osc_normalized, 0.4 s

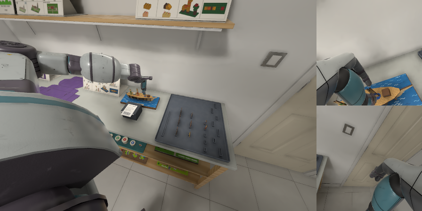R 648 -246 496, 0 0 -100, 100 0 0, 119, tips 21 -14 152, 30 130 154, 6 130 155. L 569 661 124, 4 0 -100, -69 -72 -3, 12, tips 21 -34 153, 23 -79 155, 9 -55 88. Base. Head 48 44. Camera 175 61 640, 49 53 -69, 74 -68 0

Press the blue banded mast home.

[0.000, 0.000, 0.000, 0.000, 0.000, 0.000, -1.00, 0.000, 0.000, 0.000, 0.000, 0.000, 0.000, 0.000, 0.000, 0.000, 0.000, 0.000, 0.012, 0.000, 0.000, 0.000, 0.84, -0.002, -0.025, 0.000, 0.000, 0.000, 0.000, 0.000, 0.003, 0.029, 0.000, 0.000, 0.000, 0.000, 0.000]
